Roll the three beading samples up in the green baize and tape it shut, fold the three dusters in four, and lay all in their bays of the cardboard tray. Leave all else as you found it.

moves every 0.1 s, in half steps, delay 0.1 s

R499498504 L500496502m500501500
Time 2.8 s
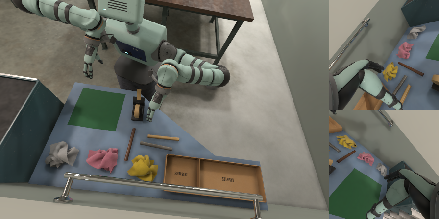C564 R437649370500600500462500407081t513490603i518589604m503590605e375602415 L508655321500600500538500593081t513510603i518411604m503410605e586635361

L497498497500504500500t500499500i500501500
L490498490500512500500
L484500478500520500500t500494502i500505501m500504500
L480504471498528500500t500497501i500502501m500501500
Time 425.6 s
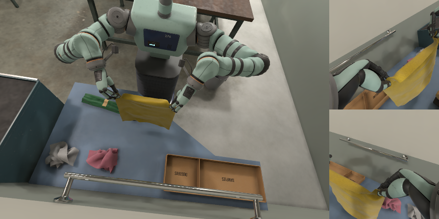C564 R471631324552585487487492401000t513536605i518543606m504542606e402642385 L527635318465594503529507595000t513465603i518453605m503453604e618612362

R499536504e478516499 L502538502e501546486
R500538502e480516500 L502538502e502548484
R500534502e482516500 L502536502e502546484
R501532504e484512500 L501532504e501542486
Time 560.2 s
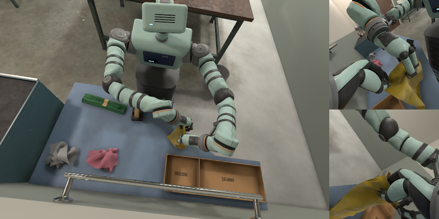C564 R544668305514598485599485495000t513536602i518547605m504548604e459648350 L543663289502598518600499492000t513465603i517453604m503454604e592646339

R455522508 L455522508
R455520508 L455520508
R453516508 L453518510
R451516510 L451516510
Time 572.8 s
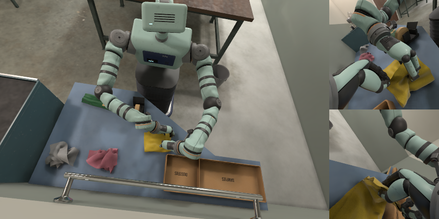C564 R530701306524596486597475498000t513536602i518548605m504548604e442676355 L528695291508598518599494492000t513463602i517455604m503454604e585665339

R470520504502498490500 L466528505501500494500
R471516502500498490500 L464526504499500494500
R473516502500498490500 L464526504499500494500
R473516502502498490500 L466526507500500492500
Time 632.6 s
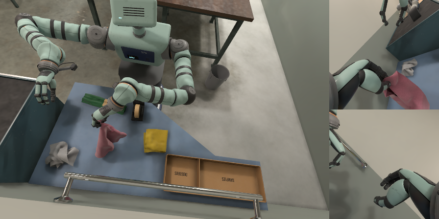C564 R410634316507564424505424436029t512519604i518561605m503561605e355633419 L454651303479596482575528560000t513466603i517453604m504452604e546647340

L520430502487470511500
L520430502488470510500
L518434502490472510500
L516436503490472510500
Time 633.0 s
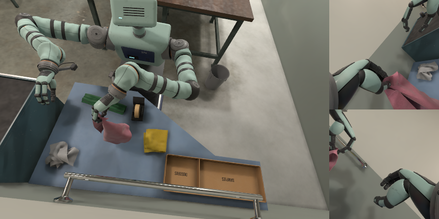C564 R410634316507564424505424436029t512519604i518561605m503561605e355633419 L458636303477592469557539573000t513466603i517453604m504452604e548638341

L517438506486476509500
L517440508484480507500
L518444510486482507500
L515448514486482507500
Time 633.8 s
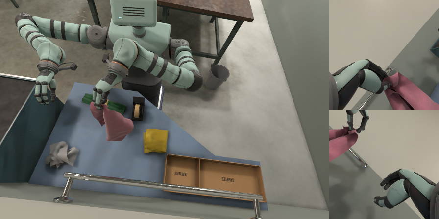C564 R410634316507564424505424436029t512519604i518561605m503561605e355633418 L463615305478582447531557576000t513466603i517453604m504452604e548625345

hold
hold
hold
hold
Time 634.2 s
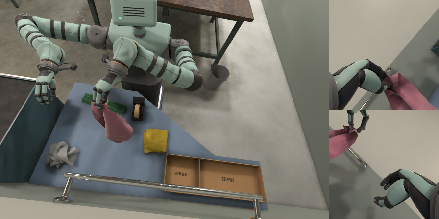C564 R410634316507565424505424436029t512519604i518561605m503561605e355633418 L463615305479582447531557576000t513466603i517453604m504452604e548625345

hold
hold
hold
hold
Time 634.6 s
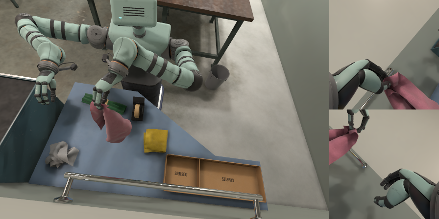C564 R410634316507564424505424436029t512519604i518561605m503561605e355633418 L463615305479582447531557576000t513466603i517453604m504452604e548625345

hold
hold
hold
hold
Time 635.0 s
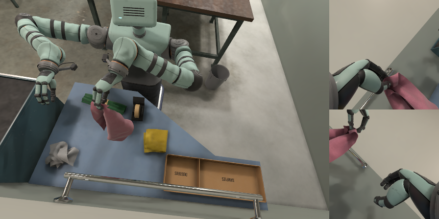C564 R410634316507564424505424436029t512519604i518561605m503561605e355633418 L463615305479582447531557576000t513466603i517453604m504452604e548625345

hold
hold
hold
hold
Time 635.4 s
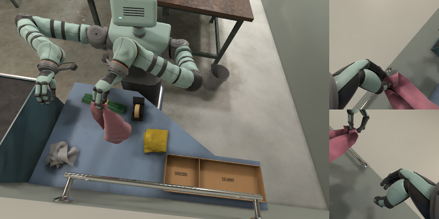C564 R410634316507564424505424436029t512519604i518561605m503561605e355633418 L463615305479582447531557576000t513466603i517453604m504452604e548625345

hold
hold
hold
hold
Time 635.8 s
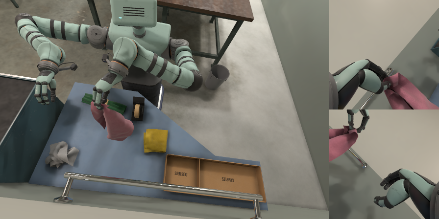C564 R410634316507564424505424436029t512519604i518561605m503561605e355633418 L463615305479582447531557576000t513466603i517453604m504452604e548625345

hold
hold
hold
hold
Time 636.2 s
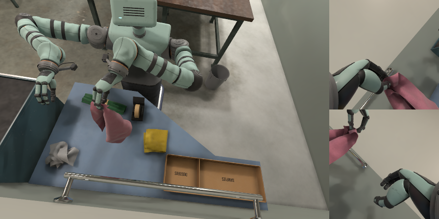C564 R410634316507564424505424436029t512519604i518561605m503561605e355633418 L463615305479582447531557576000t513466603i517453604m504452604e548625345

hold
hold
hold
hold
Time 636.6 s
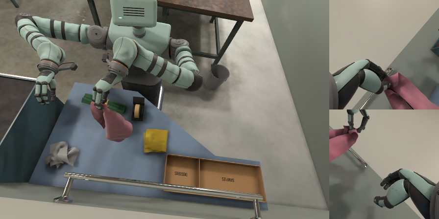C564 R410634316507565424505424436029t512519604i518561605m503561605e355633418 L463615305479582447531557576000t513466603i517453604m504452604e548625345

hold
hold
hold
hold
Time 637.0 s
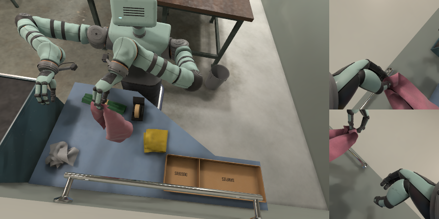C564 R410634316507565424505424436029t512519604i518561605m503561605e355633418 L463615305479582447531557576000t513466603i517453604m504452604e548625345

hold
hold
hold
hold
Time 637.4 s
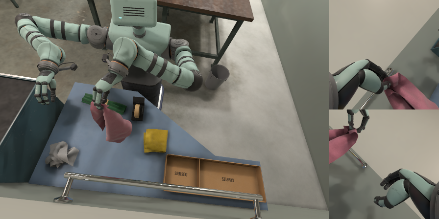C564 R410634316507565424505424436029t512519604i518561605m503561605e355633418 L463615305479582447531557576000t513466603i517453604m504452604e548625345

hold
hold
hold
hold
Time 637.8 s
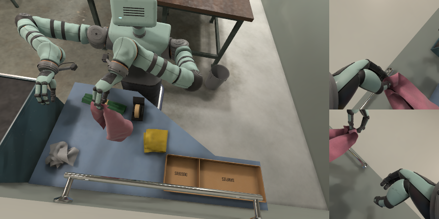C564 R410634316507565424505424436029t512519604i518561605m503561605e355633418 L463615305479582447531557576000t513466603i517453604m504452604e548625345

hold
hold
hold
hold
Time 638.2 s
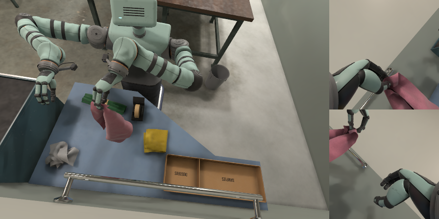C564 R410634316507565424505424436029t512519604i518561605m503561605e355633418 L463615305479582447531557576000t513466603i517453604m504452604e548625345

hold
hold
hold
hold
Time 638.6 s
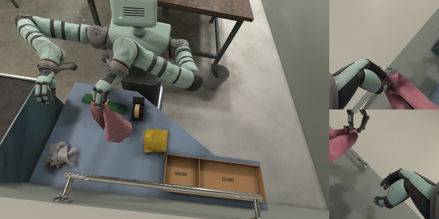C564 R410634316507565424505424436029t512519604i518561605m503561605e355633418 L463615305479582447531557576000t513466603i517453604m504452604e548625345

hold
hold
hold
hold
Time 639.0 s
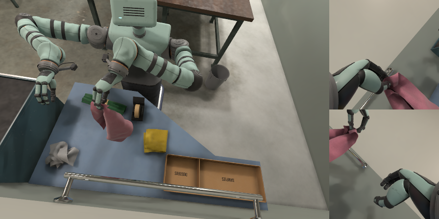C564 R410634316507564424505424436029t512519604i518561605m503561605e355633418 L463615305479582447531557576000t513466603i517453604m504452604e548625345

hold
R503502505503496495500 L506496501500504500500
R507508508507494487500 L510496502500512500500
R508514510510492482500 L512496501500518500500
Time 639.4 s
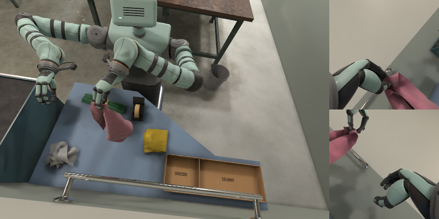C564 R410635317510566425504425434029t512519604i518561605m503561605e355633419 L464615305477582448533557575000t513466603i517453604m504452604e548625345

R510520510513488478500 L515496499500522502500
R512522511514488474500 L516496500500522502500
R514522509514488474500t500501500 L516496500500522500500
R514522509514488474500t501500500i500499500m500499500 L514496501500524500500
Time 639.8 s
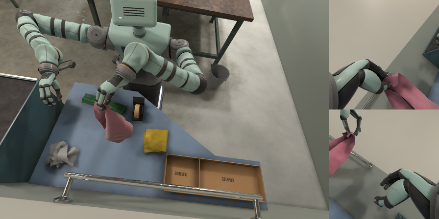C564 R413640319528569433497431428029t512519604i518561605m503561605e355632422 L466615304469582452545557569000t513466603i517453604m504452604e554629344

R515522507516488475500 L515496499500524500500
R517522508516488475500 L515496499500524500500
R519520506513488476500 L515496499500524500500
R520520504513486476500 L515496499500524502500
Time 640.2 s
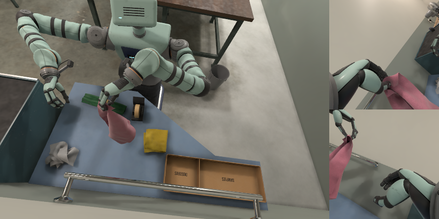C564 R417645320548569445491441420028t513519604i518560605m503560605e354633423 L468615304461582458557557559000t513466603i517453604m504452604e559633344

R520522504514488474500t499500500 L514496501500524502500
R520522502514490474500 L515498499500524500500
R520522502514490474500t500499500 L515498499500522500500
R522522503514494472500t500504500i500498500m500499500 L513496499502522500500
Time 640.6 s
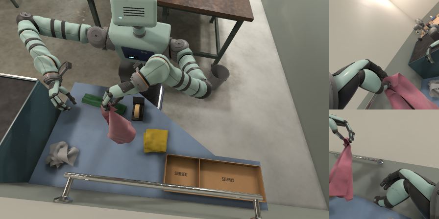C564 R421651321565563457488452413028t513519604i518560605m503560605e354635421 L471615304454582466567557547000t513466603i517453604m504452604e562637344

R526522502512498472500t500499500i500501500m500501500 L512496501500522498500
R529522500512498472500t500505500i500497500m500499500 L512498501500520498500
R529522500512498472500t500499500i500501500m500500501 L512498501500520498500
R531522501512498472500i500500501m500499500e500550471 L512496501500522500500
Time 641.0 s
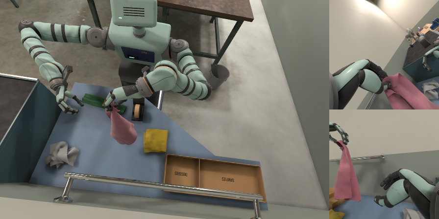C564 R427656321579551465482465408025t513521604i518558605m503560605e353641418 L473615304450583475574556536000t513466603i517453604m504452604e563640343

R534522502512498472500i500501500e500556473 L513498499502522500500
R537522500512500472500e505564468 L513498499502520498500
R537520500513500470500 L512496501500520498500
R537520500513498470500 L512496501500522498500
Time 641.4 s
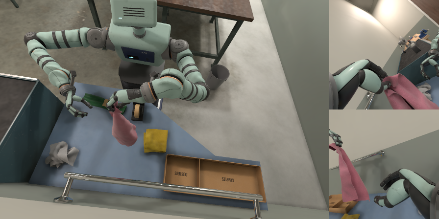C564 R435661320589535470476479405027t513520604i518559605m503559605e353653412 L475615303447583484580555524000t513466603i517453604m504452604e561642343

R539520499512498472500 L512496501500522498500
R541520499512500472500 L512498501500520500500
R539518499510500474500 L510498500500520500500
R533514499509498477500t500504500i500497500m500499500 L508496500500516498500
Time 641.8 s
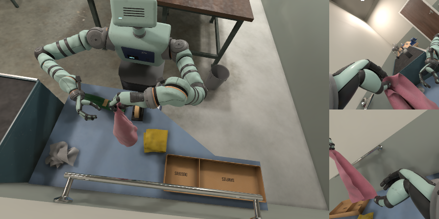C564 R444665319595517473474494404027t513519604i518559605m503559605e357670406 L477615303446584493583555510000t513466603i517453604m504452604e558642342

R525510499505498485500t500500501i500501500m500501500 L506496501500510498500
R512504501504500493500i500500501m500500501 L503496503500506500500
R503498503t500499500i500501500m500500501
Rm500499500
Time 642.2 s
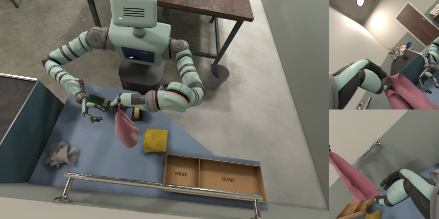C564 R448667319596509474474501403027t513520605i518559606m503559606e361680404 L478614303446584497584554504000t513466603i517453604m504452604e556641342

hold
hold
hold
R502498502
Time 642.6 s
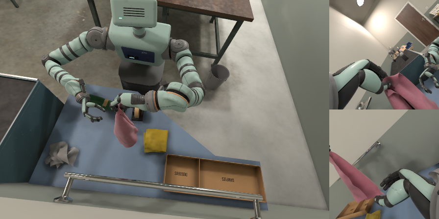C564 R448667319596509474474501403026t513520604i518559605m503558605e361680404 L478614303446584497584554504000t513466603i517453604m504452604e556641342

hold
R502498502
hold
hold
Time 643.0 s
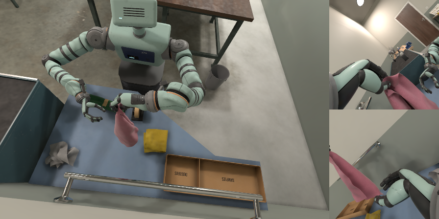C564 R448668319596509474474501403026t513520604i518559605m503558605e361680404 L478614303446584497584554504000t513466603i517453604m504452604e556641342

hold
hold
hold
hold
hold
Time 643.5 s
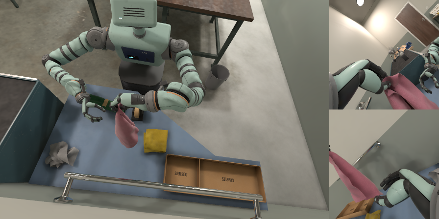C564 R448668319596509474474501403026t513520604i518559605m503558605e361680404 L478614303446584497584554504000t513466603i517453604m504452604e556641342

hold
hold
hold
hold
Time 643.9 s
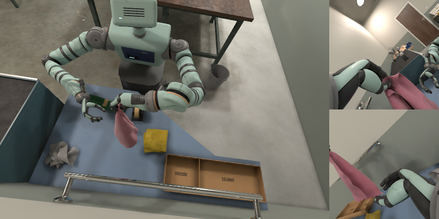C564 R448668319596509474474501403026t513520604i518559605m503558605e361680404 L478614303446584497584554504000t513466603i517453604m504452604e556641342

hold
hold
hold
hold
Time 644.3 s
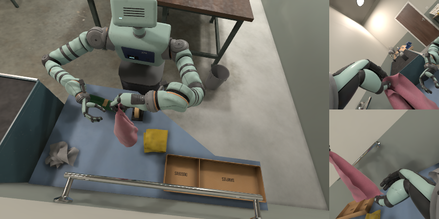C564 R448668319596509474474501403026t513520604i518559605m503558605e361680404 L478614303446584497584554504000t513466603i517453604m504452604e556641342

hold
hold
R516496502498502500500i500499500
R531494499498504500500i500501500
R540494497498508498500t500505499i500498499m500498499
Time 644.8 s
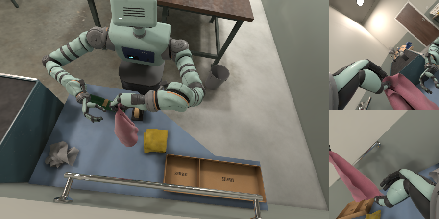C564 R449667319596508474474500404026t513520604i518559605m503558605e362682403 L478614303446584497584554504000t513466603i517453604m504452604e556641342

R546494494498510498500t500502500i500498500m500499500
R546494494498510498500t500503500i500498500m500499500
R544494495498510498500t501507498i500496499m500498499
R538496496t500499500i500500501m500499500 L501498504
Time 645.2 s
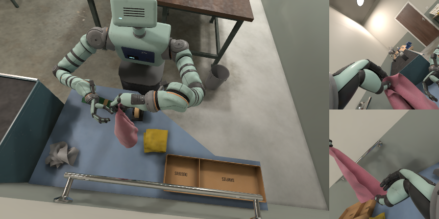C564 R458667317594506467467500405022t513523604i518557605m503557605e372694396 L478615303446584497584554504000t513466603i517453604m504452604e556641342

R532498495500504498500i500501501m500500501e532514476
R528498492m500501501e527508479
R525498491500500500500
R524500495
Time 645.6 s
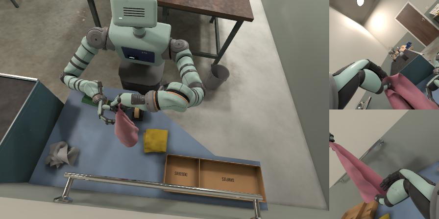C564 R466667315593505464464500407021t513523604i518557606m503557606e380698391 L478615303446584497584554504000t513466603i517453604m504452604e556641342

R522498495
R520498494
R517498496
R513496499
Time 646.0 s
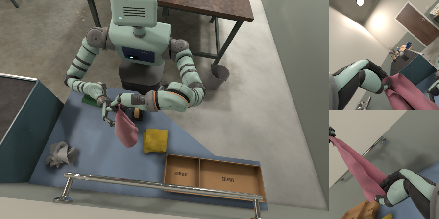C564 R471667313593505464464500407022t513522604i518557606m503557605e385700388 L478615303446584497584554504000t513466603i517453604m504452604e556641342

R508496500
R504498501
hold
hold
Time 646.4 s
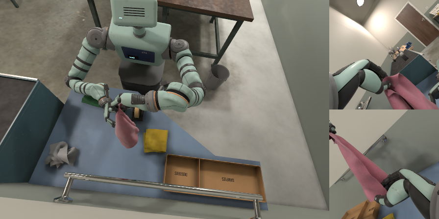C564 R472667312593505464464500407022t513522604i518557606m503557605e387701387 L478615303446584497584554504000t513466603i517453604m504452604e556641342

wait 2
R502496500t500501500i500498499m500499499
R504496499t500506499i500495499m500498499
R504498499t500505500i500495500m500495500
R502498498t500501500i500501500m500500501
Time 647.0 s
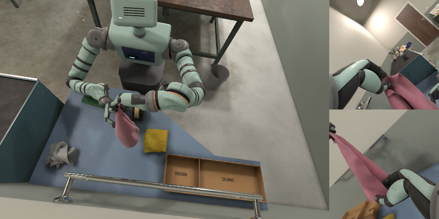C564 R473667312593505464464500407019t513524604i518555605m503556605e387701386 L478615303446584497584554504000t513466603i517453604m504452604e556641342

Rt500504499i500498499m500498500
Rt500499500i500499500m500499500
Rt500503499i500496499m500498499
Rt500499501i500501501m500498500
